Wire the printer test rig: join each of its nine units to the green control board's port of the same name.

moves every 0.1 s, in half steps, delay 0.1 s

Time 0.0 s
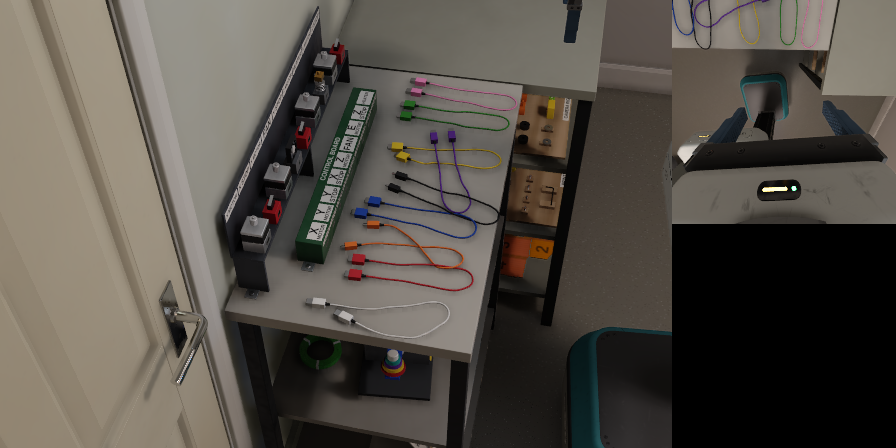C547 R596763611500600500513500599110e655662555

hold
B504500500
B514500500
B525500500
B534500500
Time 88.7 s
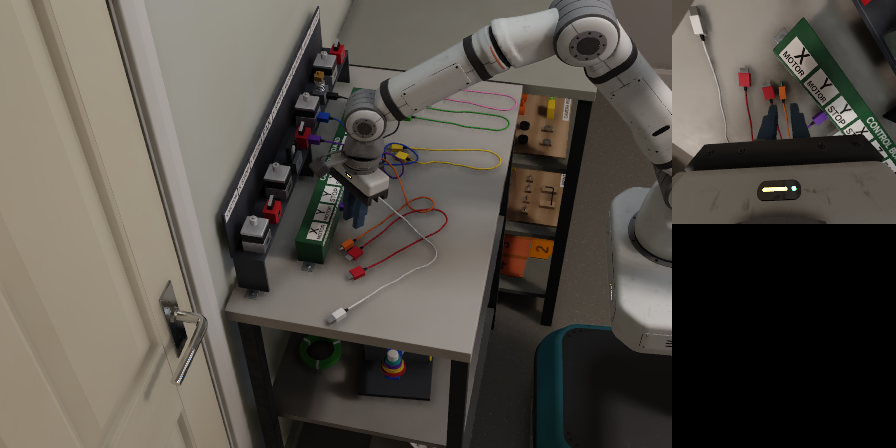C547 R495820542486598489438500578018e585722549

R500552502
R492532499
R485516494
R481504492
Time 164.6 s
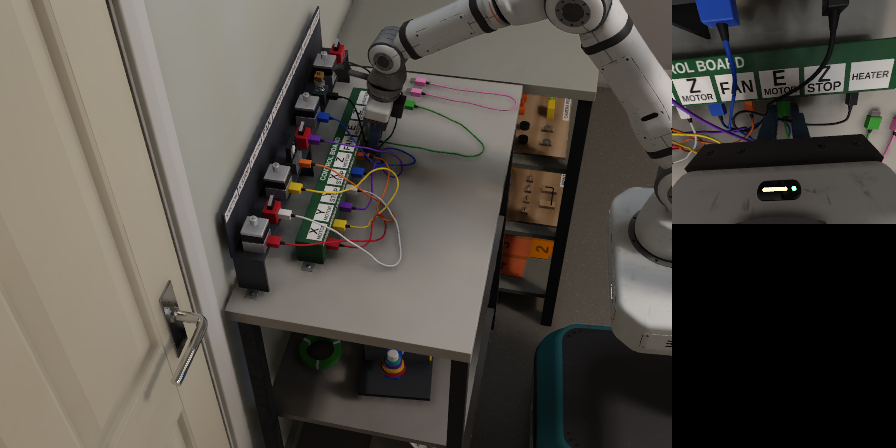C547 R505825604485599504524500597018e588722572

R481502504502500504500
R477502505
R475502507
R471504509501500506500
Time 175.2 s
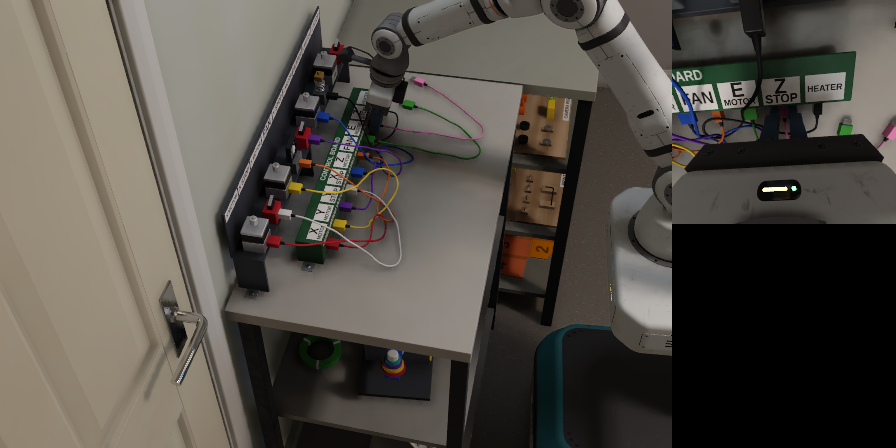C547 R506825616482598504523500597020e589723577

hold
R502496498
R502482498
R502468502500500500506
R512452516500502500500
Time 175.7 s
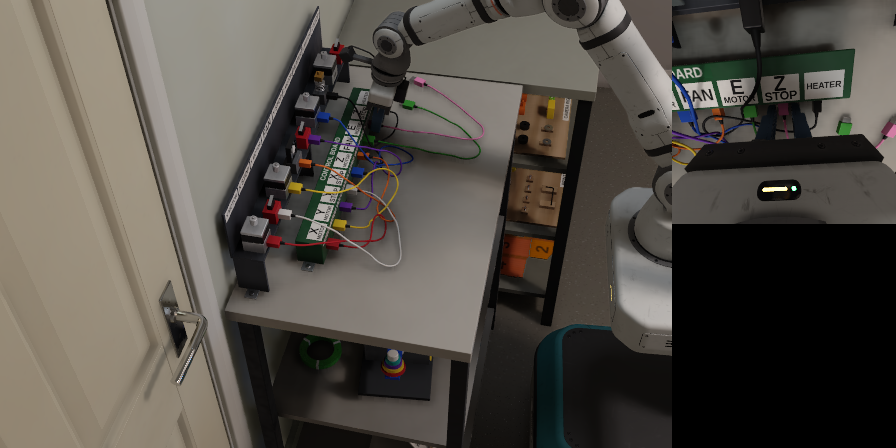C547 R507823615482598504523500597021e590722576

R528446534500506500500
R544464558500512500500
R553490577500514498500
R551508579500514498500
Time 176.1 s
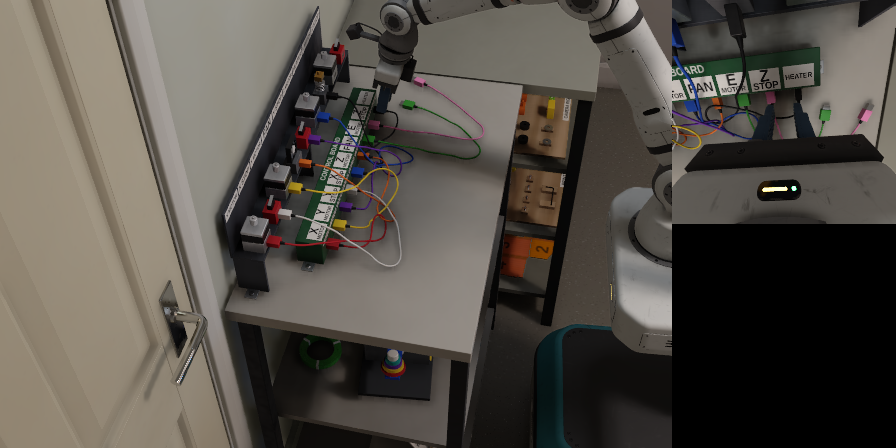C547 R513815624483598505529500596027e596720579

R544508568500512498500
R531506546500510500500
R519504530500506500500
R509502513
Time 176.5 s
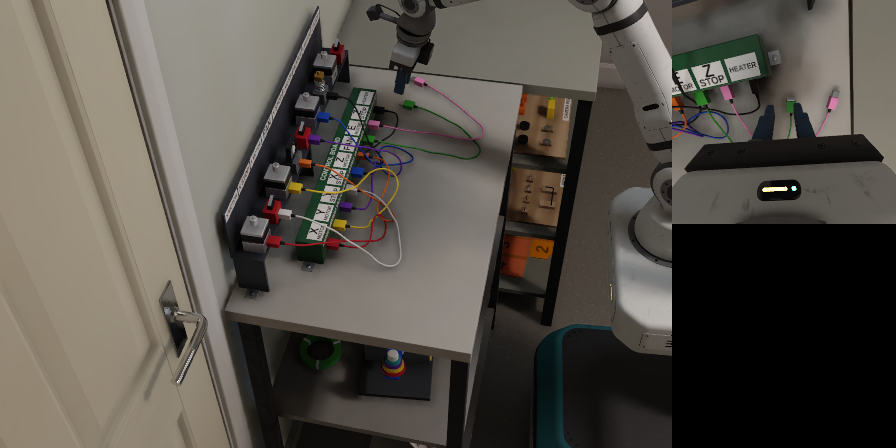C547 R521816637484598506537500593027e598720584

R504500504
hold
hold
R504510496500504500500
R511522495500506500500
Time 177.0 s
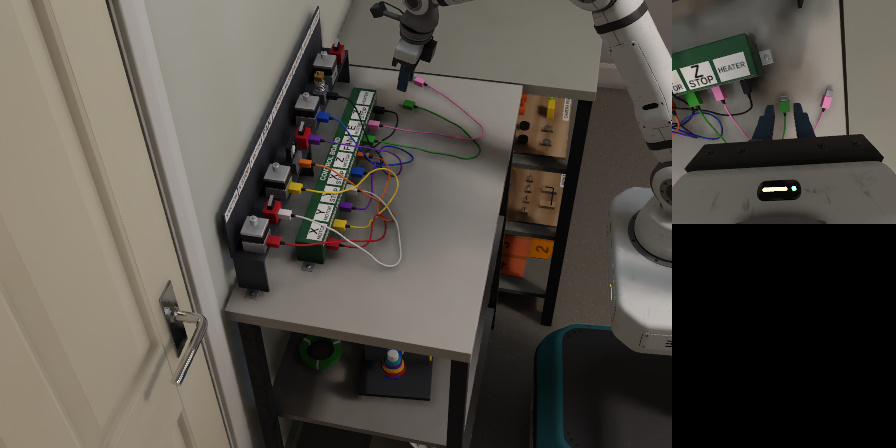C547 R522817638484598507537500593027e598720584

R515536494500506500500
R515546494500506500500
R509546495
R504538498500502500500
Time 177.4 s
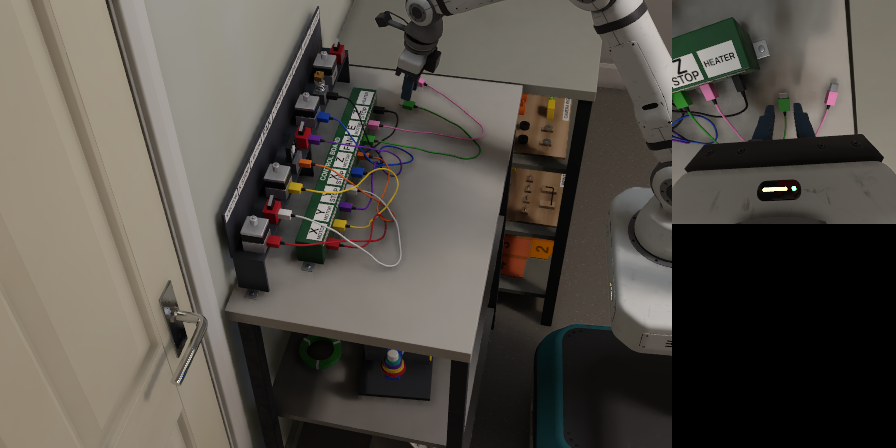C547 R524825637484598507541500591027e597721585

R502526500
R500518500
R500510500
hold
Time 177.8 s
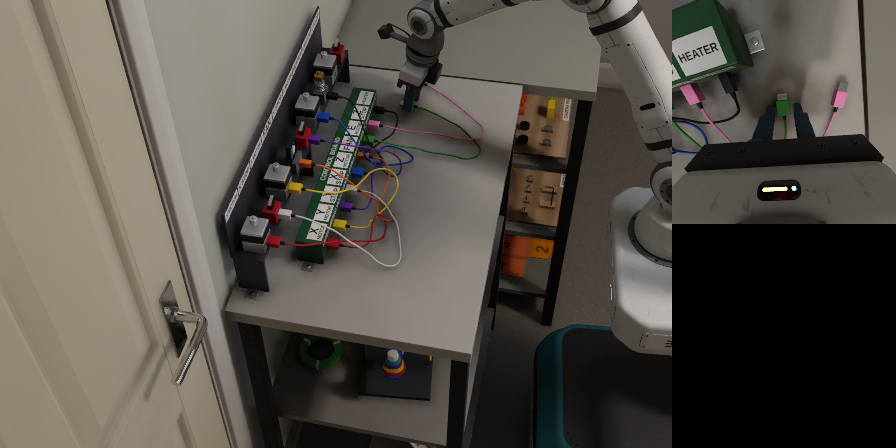C547 R525830637484598507542500591027e596722586

hold
R500498500500500500473
hold
hold
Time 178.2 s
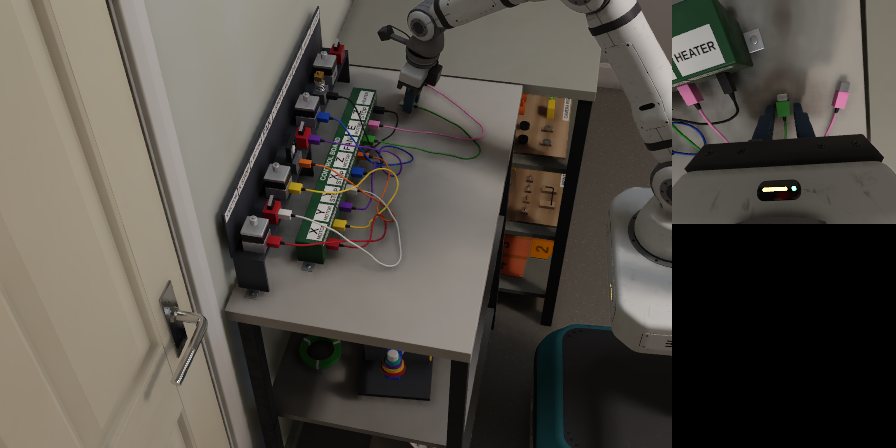C547 R525830637484598507542500591020e596722586

hold
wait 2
R500484500
R500464500
R500436500500496500500
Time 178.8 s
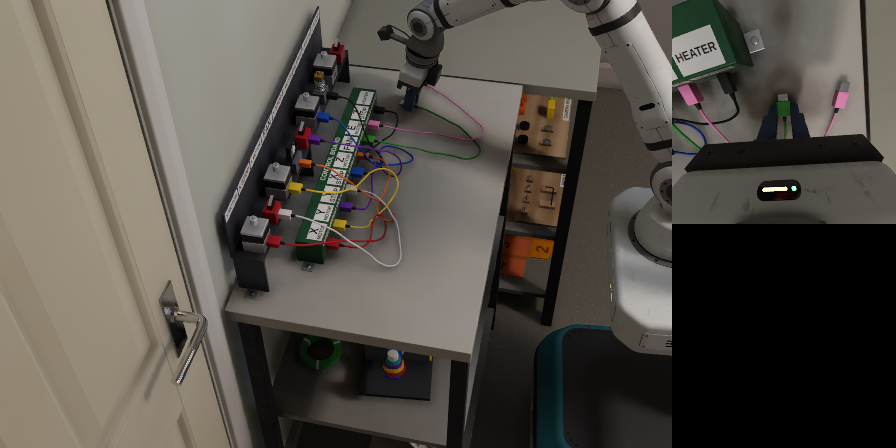C547 R525828637484598507542500591018e597721585

R498418500500492500500
R488404499500488500500
R474406497500486500500
R441432491500486498500
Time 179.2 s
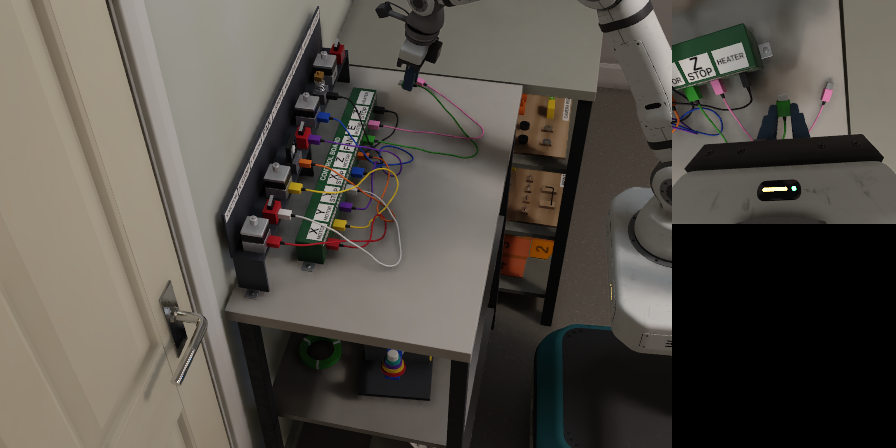C547 R523811636484598507536500593018e601718582

R413464486500486498500
R401490484500488500500
R407500485500490502500
R425508491500492502500
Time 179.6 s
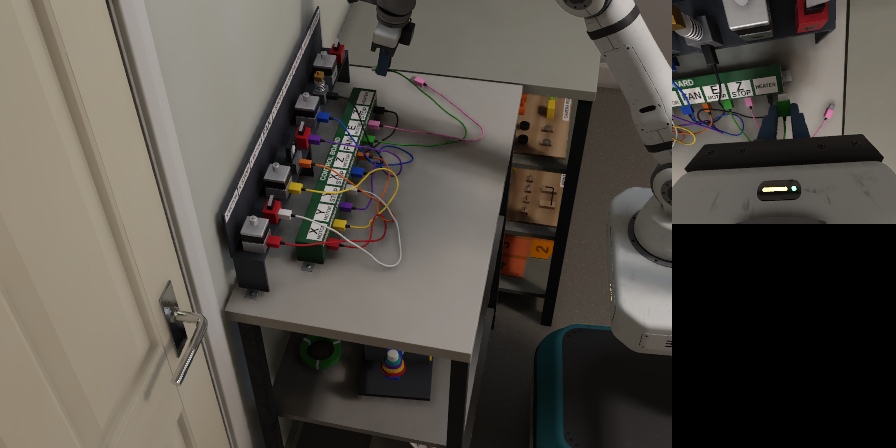C547 R506804633484599505527499596018e590725583

R440514499
R459514505500498500500
R473508505
R488504503
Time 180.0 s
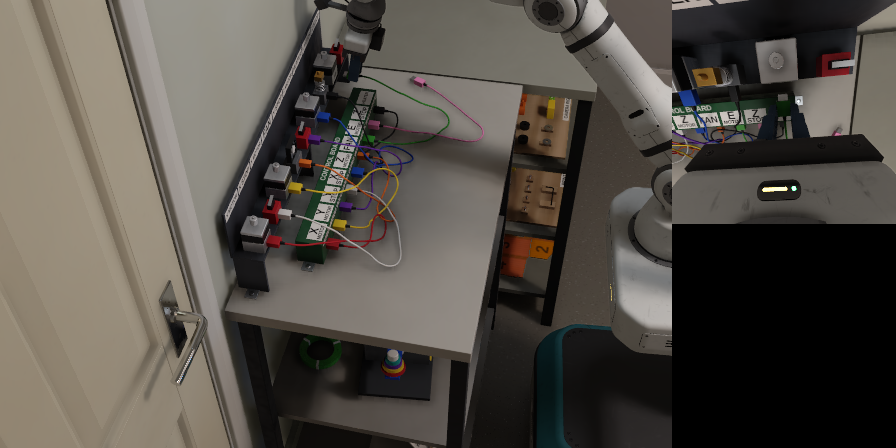C547 R495806633484599504524500597018e582732585

R496502502
hold
hold
R496500502
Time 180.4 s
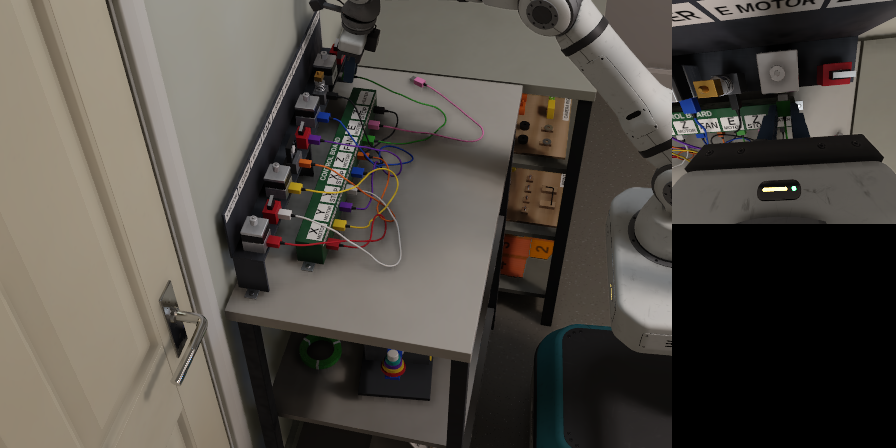C547 R493807633484599505524500597018e582733586

R492500503500500502500
R490500503
R490498503
R490498503
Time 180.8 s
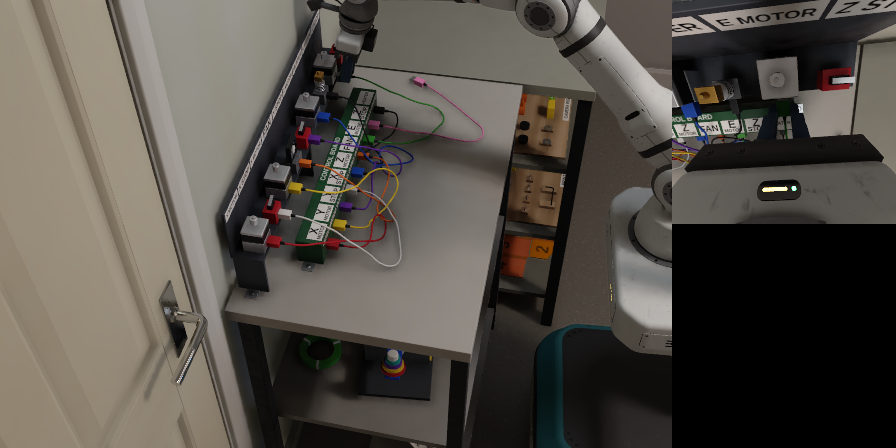C547 R492807634483598504524500597018e581734586

R488500503502500502500
R485500504502500504500
R483500506
R479500506502500504500
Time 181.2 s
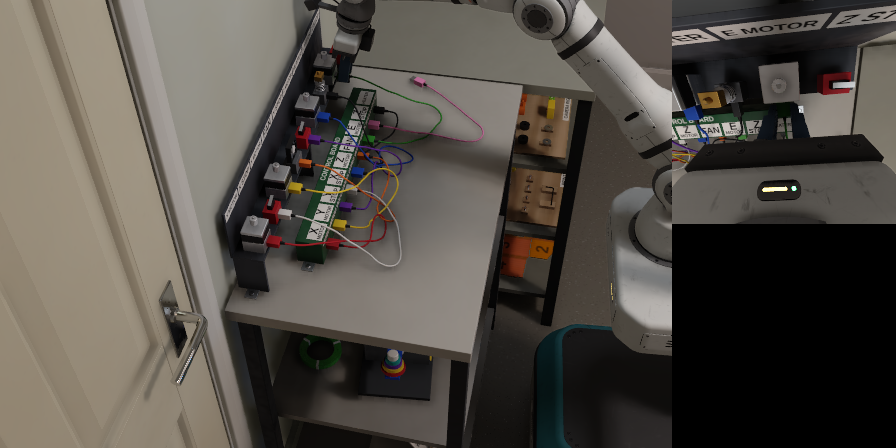C547 R490807634483599504524500597018e579736587

R477500507
R477500507503500506500
R477500507
hold
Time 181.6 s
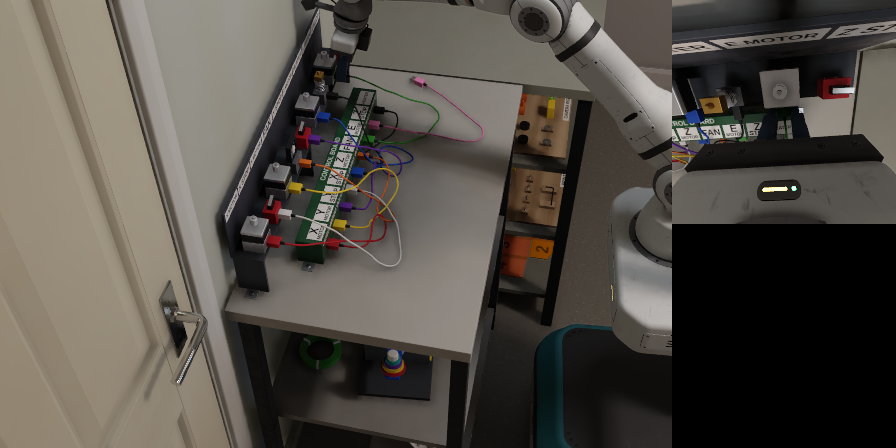C547 R489807634483599504523500597018e578737587

hold
R487500505502502504500
R496500502502502502500
R502500500
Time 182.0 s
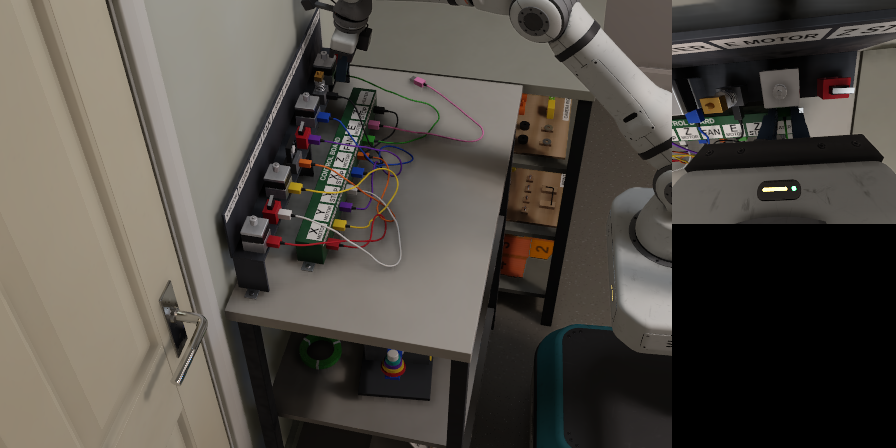C547 R489807634483599504524500597018e579737587

R506498501500500500500
hold
hold
R502498500500500500500
hold
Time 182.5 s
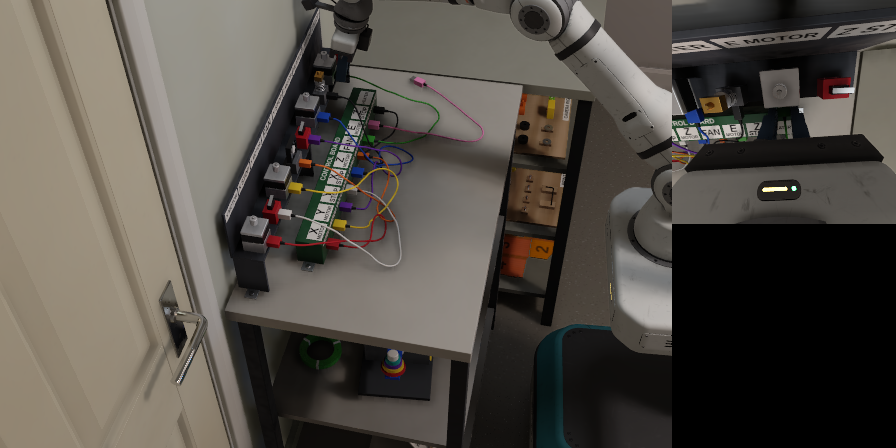C547 R489807634483598504523500597018e579736587

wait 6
R502498500500500500510
R502498500500500500506
hold
hold
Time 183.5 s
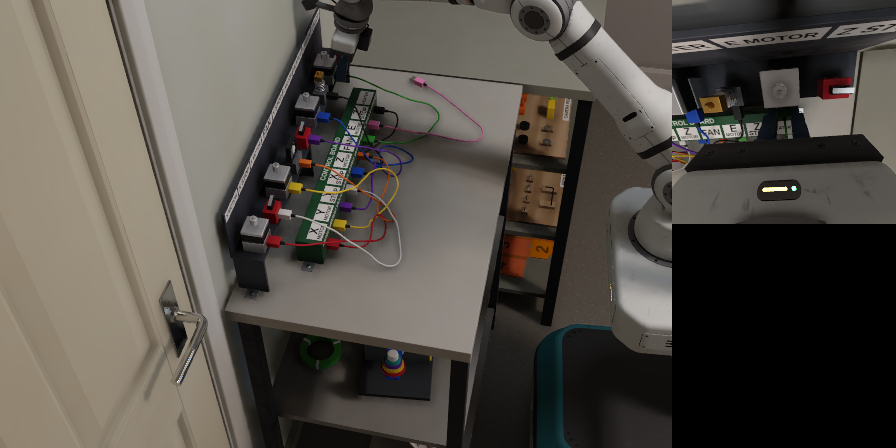C547 R490806634483598504523500597023e579736587

R500500500
R500492500
R502476500
R517468508500504500500
